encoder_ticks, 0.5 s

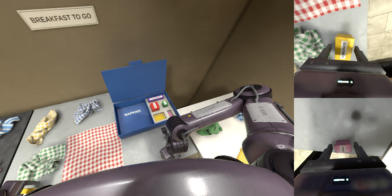R joints 72 43 -115 136 -73 -36 159, 209 -144 34, 0 0 -100, 36 -93 0, 70. L joints 74 127 -114 116 -52 -7 -23, 128 529 44, 0 0 -100, -99 14 0, 75. Torso joints 765. Base. Head -8 52. Camera 127 -9 669, 61 -9 -79, -14 -99 0
2862,2538,745,3599,1222,1637,3858,70,2891,3497,747,3370,1454,1972,1781,75,765,0,0,2048,1957,2638

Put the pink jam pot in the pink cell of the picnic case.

2862,2537,745,3598,1221,1637,3859,45,2891,3495,746,3369,1455,1972,1781,47,765,0,0,2048,1957,2638
